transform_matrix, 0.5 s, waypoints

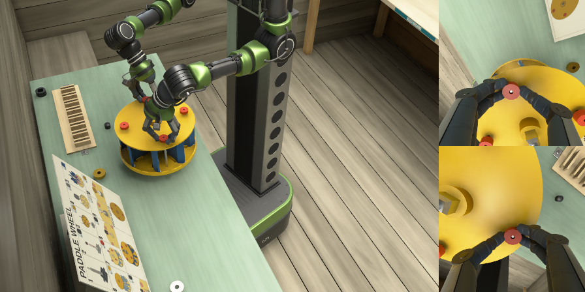R 366 -37 188, 0 0 -100, 33 -94 0, 19, tips 0 -19 145, 12 17 146, -12 18 146. L 431 151 187, -1 1 -100, 69 -72 -1, 19, tips 0 19 145, 12 -16 146, -12 -17 146. Base. Camera 978 1082 1230, -45 -54 -71, -77 64 -1
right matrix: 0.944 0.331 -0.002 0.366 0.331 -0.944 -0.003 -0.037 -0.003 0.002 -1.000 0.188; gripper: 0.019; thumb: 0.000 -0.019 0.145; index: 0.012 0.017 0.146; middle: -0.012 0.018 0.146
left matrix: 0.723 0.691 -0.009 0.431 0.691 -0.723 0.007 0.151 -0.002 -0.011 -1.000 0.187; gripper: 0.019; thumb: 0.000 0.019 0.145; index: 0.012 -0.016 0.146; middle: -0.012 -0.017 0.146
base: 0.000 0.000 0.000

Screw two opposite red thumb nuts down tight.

right matrix: 0.722 -0.692 -0.002 0.367 -0.692 -0.722 0.001 -0.038 -0.002 0.000 -1.000 0.188; gripper: 0.004; thumb: 0.000 -0.005 0.139; index: 0.012 0.007 0.143; middle: -0.012 0.006 0.142
left matrix: 0.932 -0.363 -0.001 0.430 -0.363 -0.932 -0.003 0.151 0.000 0.003 -1.000 0.189; gripper: 0.003; thumb: 0.000 0.005 0.139; index: 0.012 -0.006 0.142; middle: -0.012 -0.007 0.143
